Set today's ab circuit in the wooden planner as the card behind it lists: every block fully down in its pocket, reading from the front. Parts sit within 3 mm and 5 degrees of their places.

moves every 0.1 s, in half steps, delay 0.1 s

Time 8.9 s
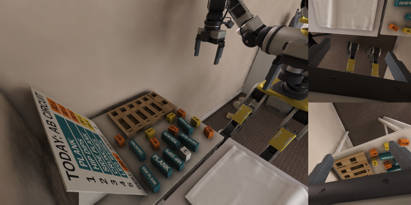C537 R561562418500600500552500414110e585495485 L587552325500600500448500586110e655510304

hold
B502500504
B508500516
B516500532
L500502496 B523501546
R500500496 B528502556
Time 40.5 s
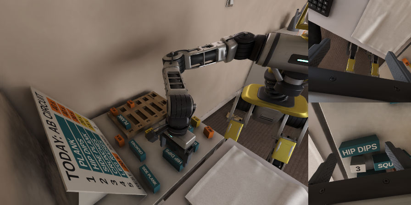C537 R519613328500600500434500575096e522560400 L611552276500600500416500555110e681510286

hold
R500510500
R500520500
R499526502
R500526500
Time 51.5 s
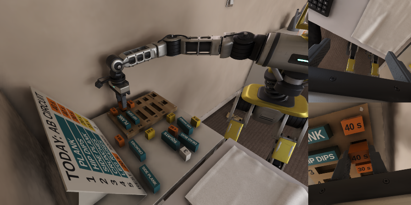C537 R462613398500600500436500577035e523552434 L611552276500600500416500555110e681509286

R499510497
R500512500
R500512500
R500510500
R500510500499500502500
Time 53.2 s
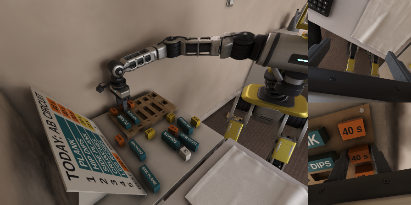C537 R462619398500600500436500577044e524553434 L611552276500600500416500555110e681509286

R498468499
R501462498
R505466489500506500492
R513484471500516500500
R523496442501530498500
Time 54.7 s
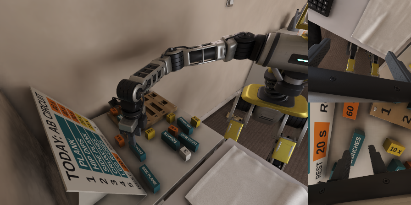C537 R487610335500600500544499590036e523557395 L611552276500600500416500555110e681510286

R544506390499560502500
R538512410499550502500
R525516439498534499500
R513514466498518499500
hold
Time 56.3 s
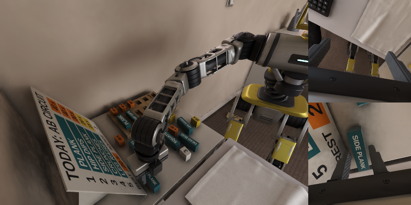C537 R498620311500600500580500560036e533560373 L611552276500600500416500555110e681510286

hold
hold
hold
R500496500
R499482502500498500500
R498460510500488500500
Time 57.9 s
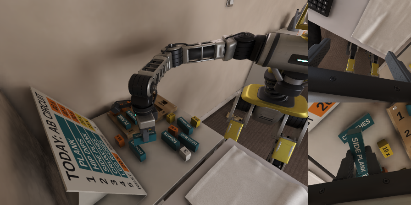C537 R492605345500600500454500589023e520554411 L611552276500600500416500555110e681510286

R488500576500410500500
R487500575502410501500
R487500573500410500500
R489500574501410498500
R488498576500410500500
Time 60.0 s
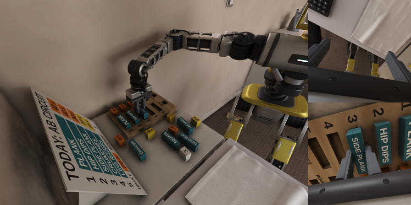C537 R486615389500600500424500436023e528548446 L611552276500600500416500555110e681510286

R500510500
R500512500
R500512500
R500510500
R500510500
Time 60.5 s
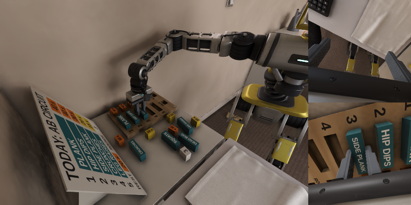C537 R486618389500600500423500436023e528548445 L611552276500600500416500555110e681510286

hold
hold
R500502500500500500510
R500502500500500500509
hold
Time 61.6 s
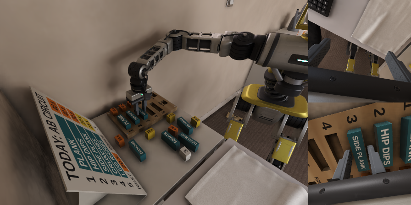C537 R486614388500600500423500436032e528547446 L611552276500600500416500555110e681510286

R499478467
R499492438
R499500408500502500500e471518426
R498502385
R498500377
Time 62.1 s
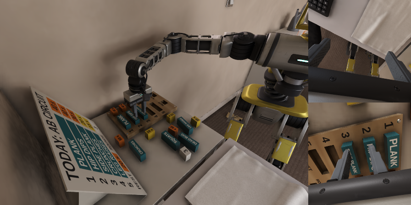C537 R485610372500600500423500436036e522551430 L611551276500600500416500555110e681510286

R499502377500502500500
R501506384
R499512399
R498514429
R499514458499502502500
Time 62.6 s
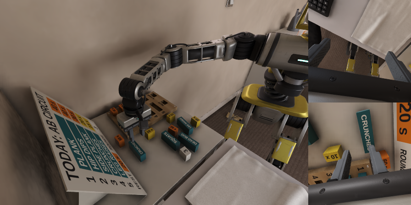C537 R485612341501600500422501437036e521556402 L611552276500600500416500555110e681510286

R499510482
hold
hold
hold
hold
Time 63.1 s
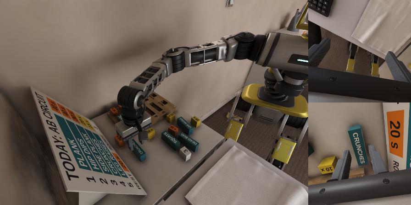C537 R485614338500600500422500438036e522556400 L611552276500600500416500555110e681510286

R500510500
R500520500
R500526500501498498500
R500526500
R500520500
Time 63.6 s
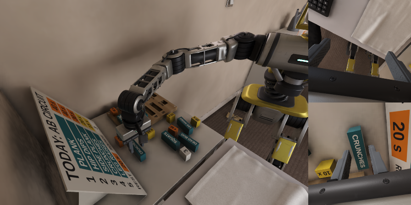C537 R485619338501600500422501437036e522558399 L611552276500600500416500555110e681510286

R500514500
hold
hold
R500500500500500500464
hold
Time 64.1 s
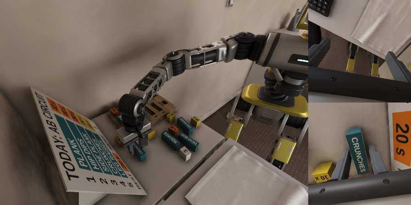C537 R485621338501600500422501437028e523559399 L611552276500600500416500555110e681510286

hold
hold
R500498500
R501486503
R501470507
R504448526
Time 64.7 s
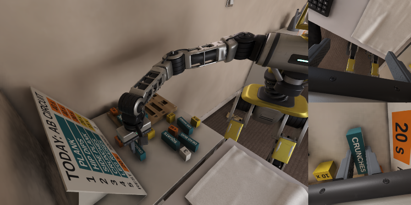C537 R485617338500600500422501437023e522558400 L611552276500600500416500555110e681510286

R508432547
R513442574
R516466592
R516486603
R518496604501498498500
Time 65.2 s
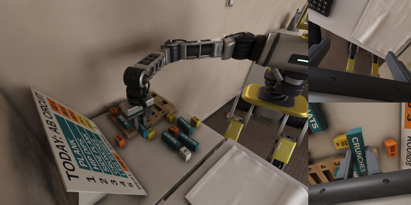C537 R489605359500600500422500437023e521552424 L611552276500600500416500555110e681510286

R518500604
R518500604
R518502604
R517506599500498500500
R513522580
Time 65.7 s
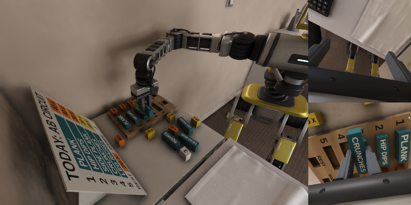C537 R493606388500600500423500436023e530545450 L611552276500600500416500555110e681510286

R509534559
R505534533
R503524512
R501512503
hold
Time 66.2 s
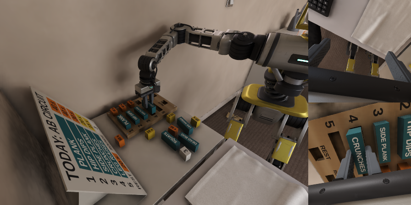C537 R495613396500600500424500436023e533542455 L611552276500600500416500555110e681510286

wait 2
R498502499
R498508499
R499512502
R499510502
R500510500
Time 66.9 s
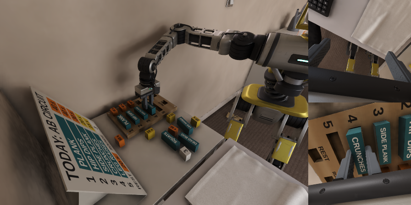C537 R495615397500600500423500436023e533543455 L611552276500600500416500555110e681510286

R501510498
R500512500
R500512500
R500510500
R500508500
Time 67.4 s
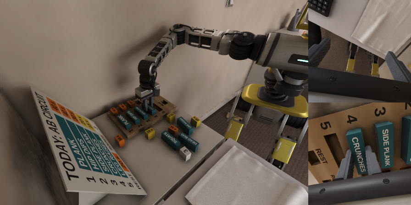C537 R495618396500600500423500436023e533543454 L611552276500600500416500555110e681510286

R500506500
hold
hold
R500502500500500500510
R500502500500500500509
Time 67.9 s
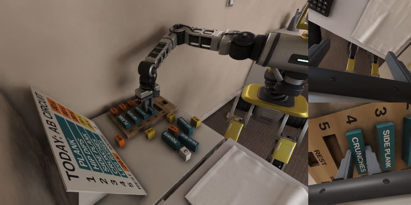C537 R495619396500600500423500436033e533543454 L611552276500600500416500555110e681510286

hold
hold
R500494500
R500482500
R500470500
R503462499
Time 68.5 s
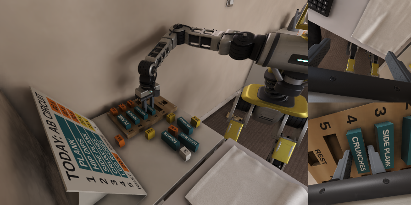C537 R495616396500600500423500436032e533543455 L611552276500600500416500555110e681510286

R511464496500500500504
R531478490
R555494480500502500500
R578500471500504500500
R597500464500504500500
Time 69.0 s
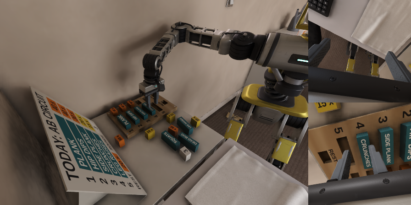C537 R504610393500600500423500436036e535541457 L611552276500600500416500555110e681510286

R605500461500504500500
R605500461500504500500
R607500462501504498500
R606502464501504498500
R597508464498506499500
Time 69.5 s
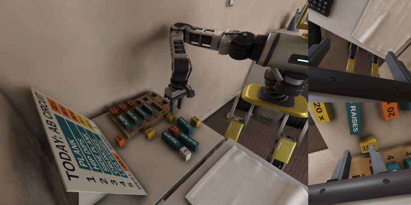C537 R533610383500600500421500439036e531544452 L611552276500600500416500555110e681510286

R584512469
R560514478501502498500
R533514489501502498500
R513508495
hold
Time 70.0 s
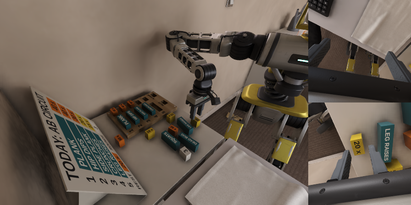C537 R550613377500600500419500442036e527549445 L611552276500600500416500555110e681510286

hold
R500512500
R501522498500502500500
R500526500
R500526500
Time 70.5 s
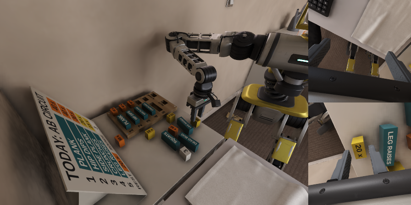C537 R550617376500600500418500442036e527550444 L611552276500600500416500555110e681510286

R500520500
R500514500500500500464
hold
hold
hold
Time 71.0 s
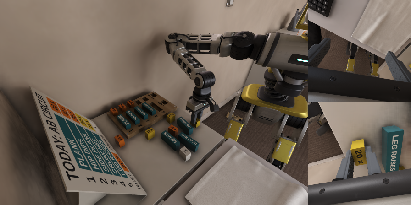C537 R550620376500600500418500442023e527551443 L611552276500600500416500555110e681510286

R500498500
R497486501
R492470503
R475450513
R454434526500498500500
R428444540500496500500
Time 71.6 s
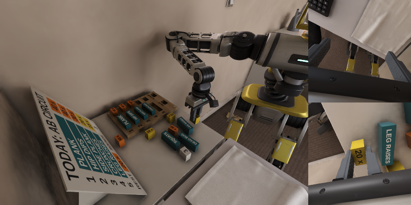C537 R546612378500600500418500442023e530545450 L611552276500600500416500555110e681510286

R408466549
R400484554500498500500
R397496555502496501500
R396500557502496501500
R395500554500496500500e514496517
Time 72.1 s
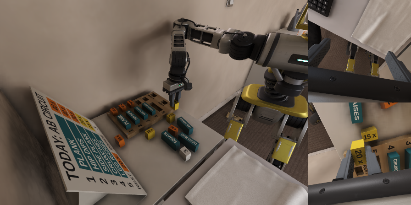C537 R520605392501600500420501440023e539536461 L611552276500600500416500555110e681510286

R397500555499496502500
R397502555501496503500
R400504554502496501500
R403506551502496501500
R421520541
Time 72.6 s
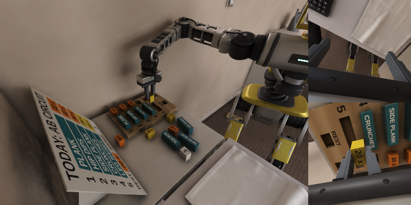C537 R491606408501600500422501437023e538538460 L611552276500600500416500555110e681510286

R443534530499498502500
R469534517
R487526505502498501500
R497514501
hold
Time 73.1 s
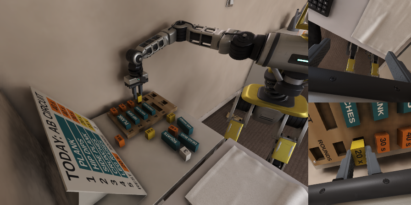C537 R480613414500600500423501436023e535540457 L611552276500600500416500555110e681510286

R500500500
hold
hold
R501504498
R501508498499500502500
R501512498
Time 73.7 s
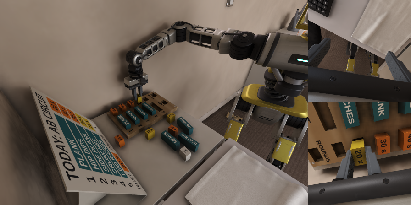C537 R480614413500600500423500436023e535540457 L611552276500600500416500555110e681510286

R500512500
R500510500
R500510500
R500512500
R500512500
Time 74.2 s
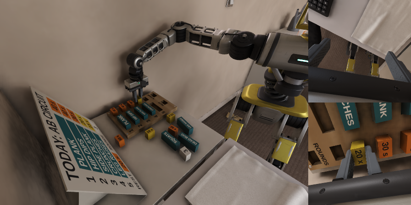C537 R480617413500600500423500436023e534541457 L611552276500600500416500555110e681510286

R500510500
R500508500
hold
hold
R500502500500500500510
R500502500500500500509
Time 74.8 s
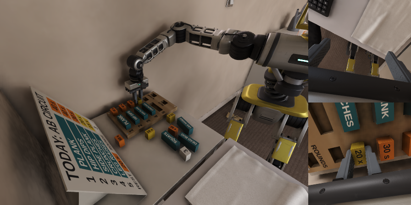C537 R480619413500600500423500436023e534541456 L611552276500600500416500555110e681510286

hold
hold
R500494500
R500482500
R501470498
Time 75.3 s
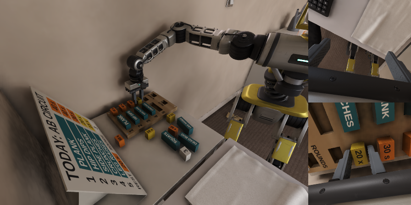C537 R480618413500600500423500436032e534541457 L611552276500600500416500555110e681510286

R510462493
R523464482500502500504
R547478464500504500500
R570494446500506500500
R587500431498508499500e501506503
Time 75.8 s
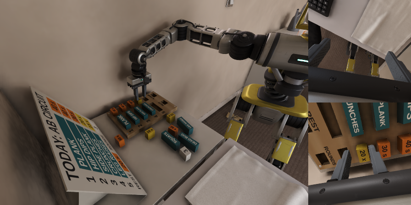C537 R488610407499600500422499438036e536538459 L611552276500600500416500555110e681510286

R597500425499508497500
R598500421501508498500
R599502424500510500500
R599502424498510499500
R597502425499508497500
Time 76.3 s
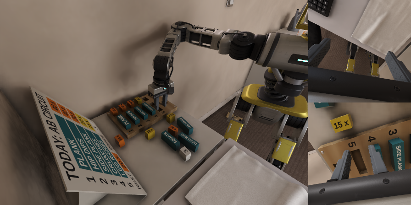C537 R515610386499600500417499444036e533542454 L611552276500600500416500555110e681510286

R591508428501508498500
R579512439500508500500
R555514459498506499500
R533514475
R514508489501502498500
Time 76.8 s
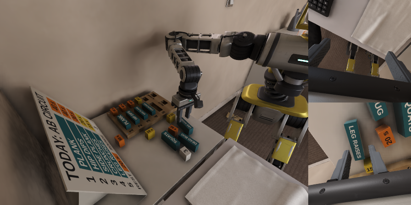C537 R535613371500600499414499449036e526551442 L611552276500600500416500555110e681510286

hold
hold
hold
hold
R499510502
R499522502500498500500
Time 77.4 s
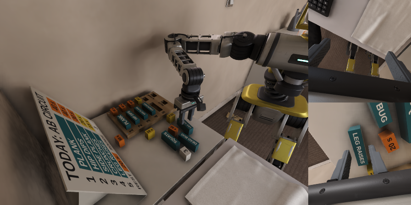C537 R536614370500600500413500450036e526551441 L611552276500600500416500555110e681510286

R500528500
R500526500
R500520500
R500514500
hold
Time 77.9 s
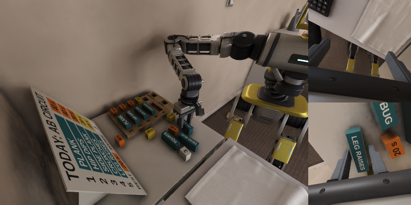C537 R536620370500600500414500449036e526553440 L611552276500600500416500555110e681510286

hold
R500500500499500502464
hold
R500500500500500500500
hold
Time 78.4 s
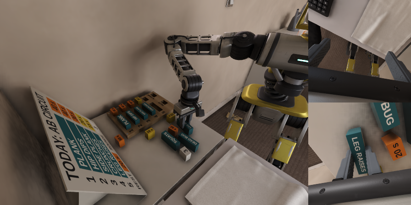C537 R536621370500600500414500449023e526553440 L611552276500600500416500555110e681510286

R500498500
R500486500
R499470502
R492448508
R481434518500498500500
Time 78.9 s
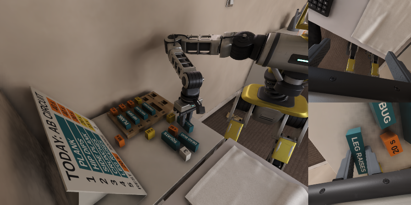C537 R536614371500600500414500449023e526551442 L611552276500600500416500555110e681510286

R466444537500494500500
R450464554500492500500
R438484567501492498500
R432496570501490498500
R431502572500490500500e536472547
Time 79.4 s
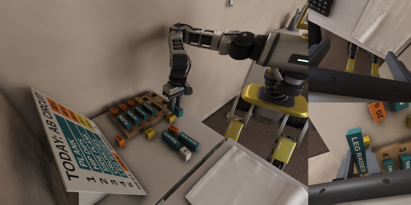C537 R521605386501600499418500443023e534540456 L611552276500600500416500555110e681510286

R432508570501490503500e531482538
R436520566501490503500
R443534560500492500500
R458534545500494500500
R475524526
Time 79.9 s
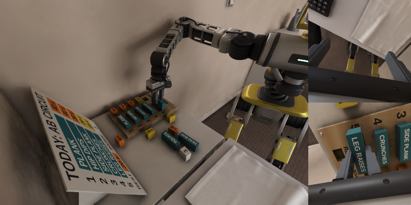C537 R505611403500600499423500437023e540536463 L611552276500600500416500555110e681510286

R491512511502498501500
R498504504
R500500500
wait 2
R501504498
R501508498
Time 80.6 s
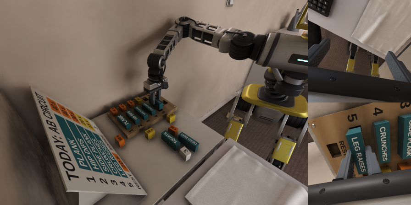C537 R504613404500600500423500436023e540536463 L611552276500600500416500555110e681510286

R500510500
R500510500499500502500
R500510500
R500510500
R500512500
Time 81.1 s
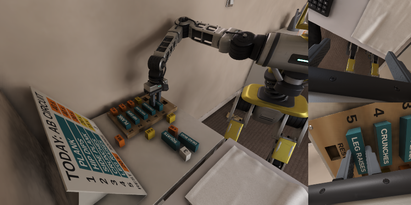C537 R504616404499600500423499436023e539537462 L611552276500600500416500555110e681510286

R500512500
R500510500
R500508500
hold
hold
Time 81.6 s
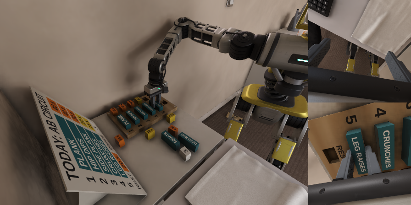C537 R504619404499600500423499436023e539537462 L611552276500600500416500555110e681509286

R500502500500500500510
R500500500500500500509
hold
R500500500
R500496500
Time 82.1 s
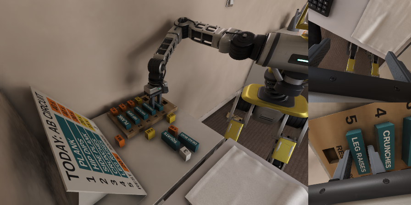C537 R504619404500600500423499436032e539537462 L611552276500600500416500555110e681510286

R501484498
R506470492
R518462479500502500500
R531464465500502500516
R545480448501502498500
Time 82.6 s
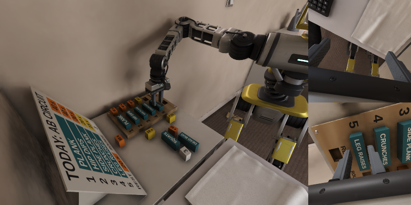C537 R508611400499600499423499437043e539536462 L611552276500600500416500555110e681510286

R554496437501502498500
R555506435500502500500
R547512442500502500500
R533516460
R519514478498502499500
